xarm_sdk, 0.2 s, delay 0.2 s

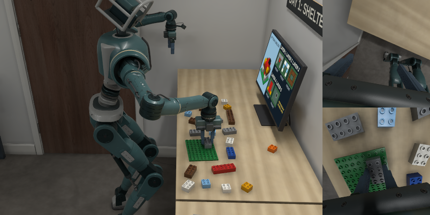R 376 -397 29, 1 -1 -100, 100 -8 1, 31. L 331 399 202, 1 0 -100, 0 -100 0, 110. Base. Camera 4 -1720 934, 11 87 -47, 99 -13 -1
right.set_servo_cartesian([376.3, -396.8, 28.6, 179.6, 0.6, 85.4])
right.set_gripper_position(236)
left.set_servo_cartesian([330.7, 399.2, 201.7, -179.9, -0.5, 0.0])
left.set_gripper_position(850)
base.move(0.0, 0.0, 0.0)

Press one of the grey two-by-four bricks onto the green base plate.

right.set_servo_cartesian([376.3, -396.9, 13.4, 179.8, 0.5, 85.4])
right.set_gripper_position(1)
left.set_servo_cartesian([331.8, 398.4, 201.7, -179.9, -0.4, 0.0])
base.move(-0.1, 0.0, 0.0)
